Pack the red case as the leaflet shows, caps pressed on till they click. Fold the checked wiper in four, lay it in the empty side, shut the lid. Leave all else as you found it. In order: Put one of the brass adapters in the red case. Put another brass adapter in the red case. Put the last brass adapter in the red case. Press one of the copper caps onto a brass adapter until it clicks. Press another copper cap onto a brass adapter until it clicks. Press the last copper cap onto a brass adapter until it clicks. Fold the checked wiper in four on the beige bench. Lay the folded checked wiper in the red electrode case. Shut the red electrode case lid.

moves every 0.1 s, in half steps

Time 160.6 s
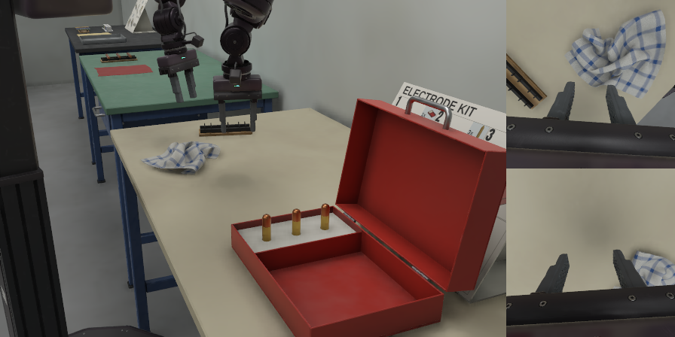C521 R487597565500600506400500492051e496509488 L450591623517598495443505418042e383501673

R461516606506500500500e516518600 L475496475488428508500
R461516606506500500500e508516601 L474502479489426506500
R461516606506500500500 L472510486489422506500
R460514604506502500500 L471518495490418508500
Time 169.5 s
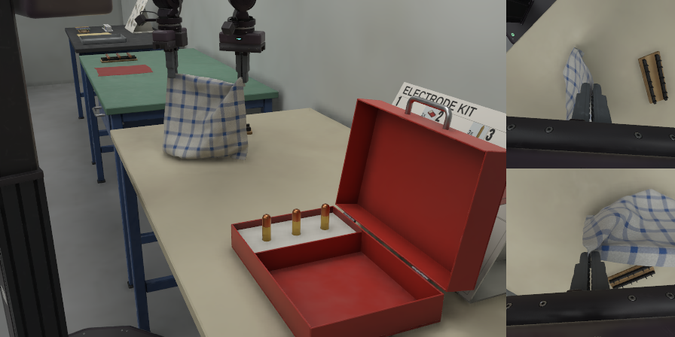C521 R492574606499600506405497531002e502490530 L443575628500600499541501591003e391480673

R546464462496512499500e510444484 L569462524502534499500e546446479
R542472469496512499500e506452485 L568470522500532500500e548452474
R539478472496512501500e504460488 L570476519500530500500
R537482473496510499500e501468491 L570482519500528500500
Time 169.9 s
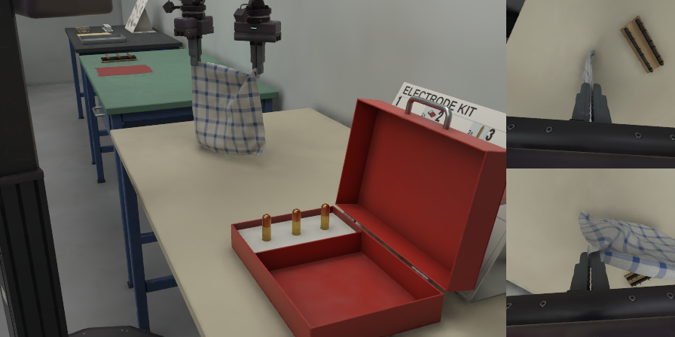C521 R501568599499600503408498540002e504479526 L459568634499600499563501578003e400470668

R538484475497510499500e501478489 L571486517501528497500
R538486475497512499500 L570488515502528499500
R536488475496510499500 L566488514502526499500
R520504477496506499500 L542504507502518499500
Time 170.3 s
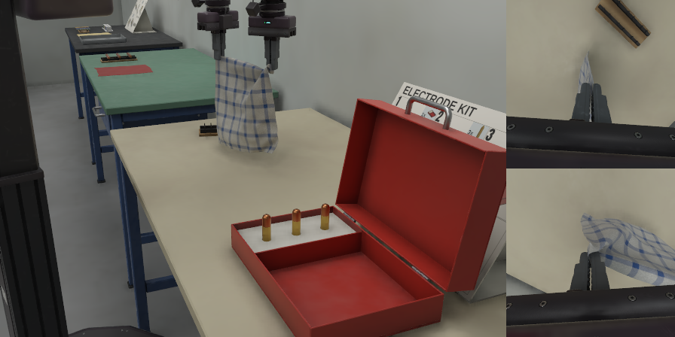C521 R510565594500600501412499547003e504475522 L475565637499600500578501563003e410468661

R504522480497504499500 L516522499500510500500
R491534484 L496536493
R480540483 L480542490501502497500
R470542480 L469542483
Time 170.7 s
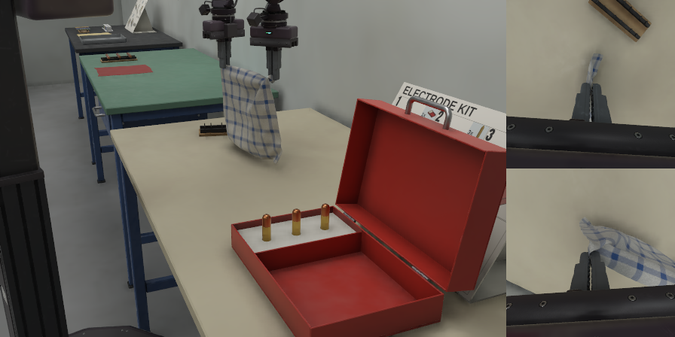C521 R510572590500600500413500548002e505479520 L476573636500600500581500559003e413472660

R462540475 L460540475500500500500
R456534468 L454534469
R450530462e501512479 L450530464
R448528463e501512483 L448528463
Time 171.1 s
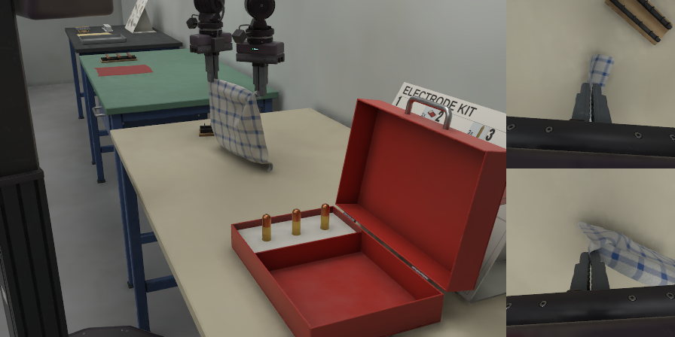C521 R500580583500600500413500549002e505483515 L467581629500600500581500559003e410477663

R448530463e501514483 L446530463
R450530462 L446532465
R448530463 L448530464
R448530463 L448528464
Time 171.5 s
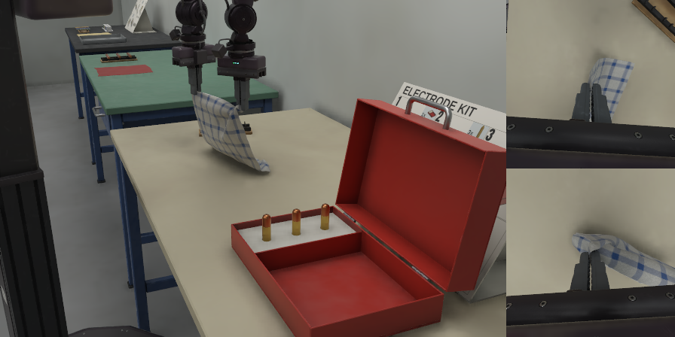C521 R489587575500600500413500548002e505487511 L456588621500600500581500559003e408481664

R448530463 L448530463
R450528462 L448530463
R449530460 L448530463
R448530463e497516492 L448530464
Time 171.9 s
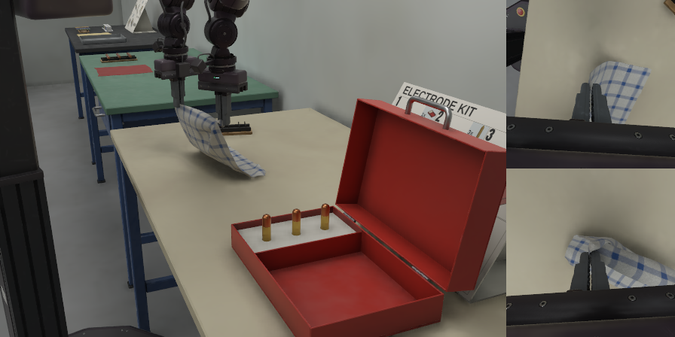C521 R478594567500600500413500548002e505492507 L444595613500600500581500559003e407487664

R448530463 L448530464
R448530464 L446530463
R450530462 L446530463e508524491
R450528462 L448530463
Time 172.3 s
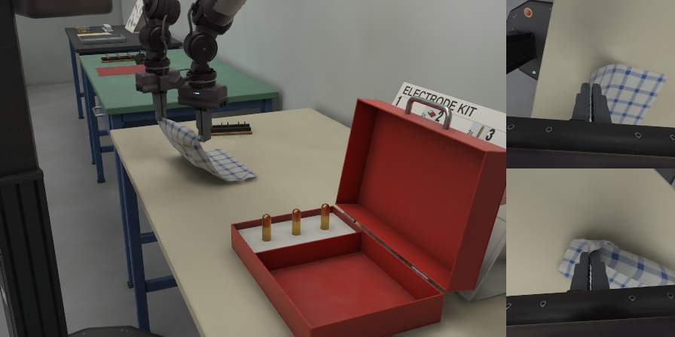C521 R467601559500600500413500548002e504497505 L433602605500600500581500559003e408493663

R452526463 L453528467
R470516478 L470516478
L487504494
R498500501
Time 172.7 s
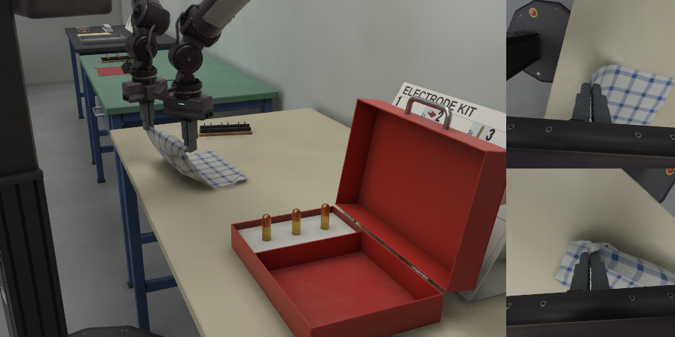C521 R460605554500600500413500548002e503500504 L426606600500600500581500559003e409498661

hold
hold
hold
R510500505500508500500 L521500512500506500500
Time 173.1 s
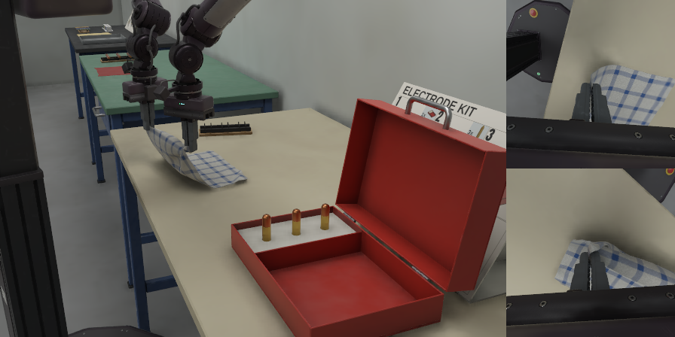C521 R460605554500600500413500548002e503500504 L427606600500600500581500559003e409498661

R524502509500514500500 L546502525500514500500
R529502511500514500500 L556502528500516500500
R530502513500516500500e503490503 L554502529500516500500
R525502513500516500500 L551504527502516499500
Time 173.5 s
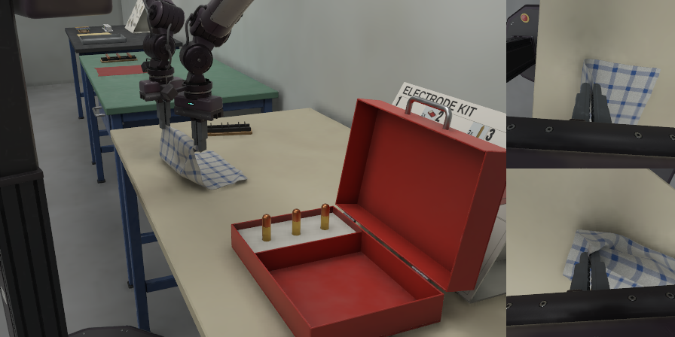C521 R466606557500600500419500558002e503499503 L438606606500600500587501549003e410495661

R525504511499514498500 L549506528502514499500e519488487
R525510511500512500500 L546510525500512500500
R528514514500510500500 L541516522500510500500
R530520515 L538520519
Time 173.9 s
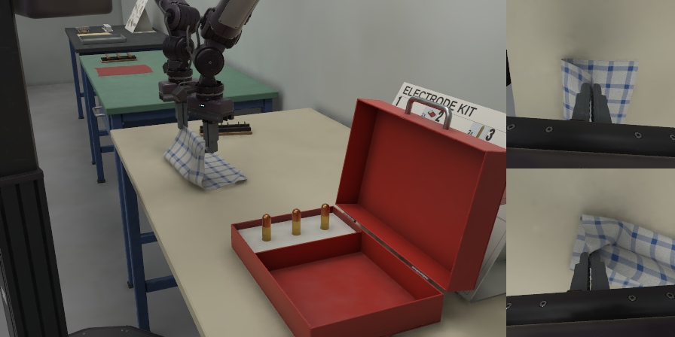C521 R473608560500600500425500566002e503499504 L449609611499600500591501541003e414494658

R530526515 L534524520
R532530515 L532528519
R532530515 L531530517
R530532515 L530530515
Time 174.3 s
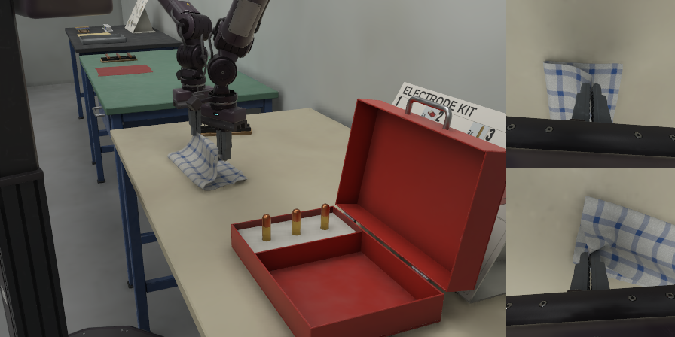C521 R480615563500600500425500566002e502502507 L457615615499600500591501541003e416498655

R528532516 L528530516e503532484
R525528513 L523528513e500532487
R522526510 L516528511
R520526508e496510520 L513526508
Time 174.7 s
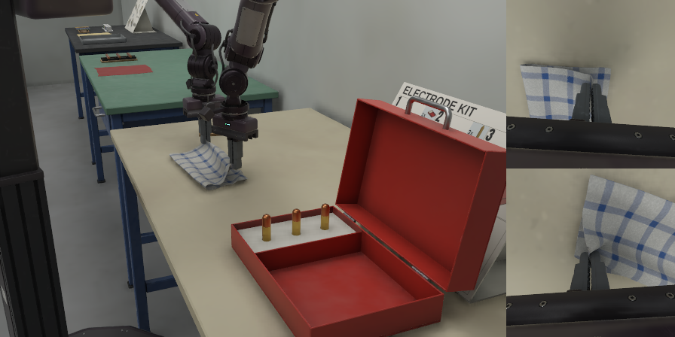C521 R486622566500600500425500566002e501505510 L463622618499600500591501540003e418504652

R517524507e497506522 L511524507
R515524508 L510524505
R515522508 L508522506
R508512504 L503514503
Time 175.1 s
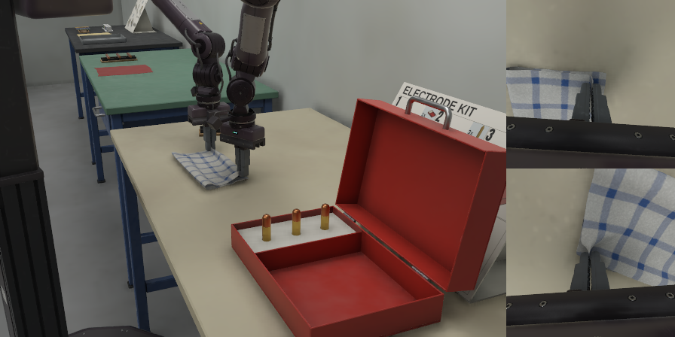C521 R490628568500600500425500566002e500507514 L466628620499600500591501541003e419507648

hold
R497498499
hold
hold
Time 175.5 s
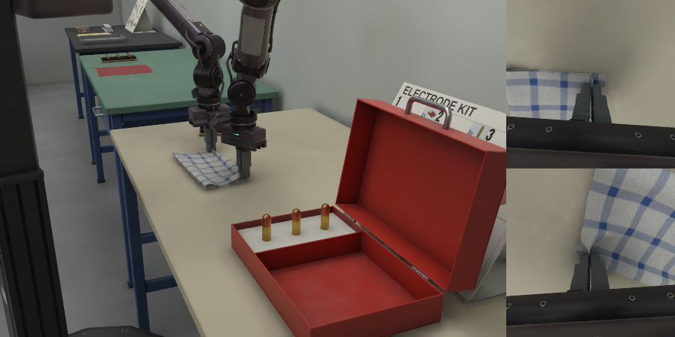C521 R491628568500600500425500566002e500508514 L466629620500600500591500541003e419508648

hold
R498500501 L497498503
L495498504
R498498501
R498498501
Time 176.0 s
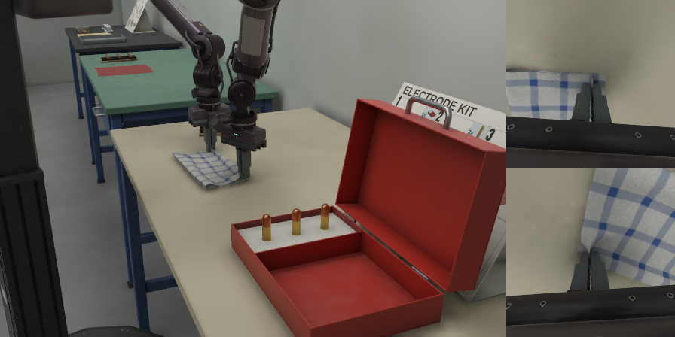C521 R491628569500600500425500566002e500508514 L466629620500600500591500541003e419508648

hold
hold
R497498499500500500528 L498498501500500500528
hold
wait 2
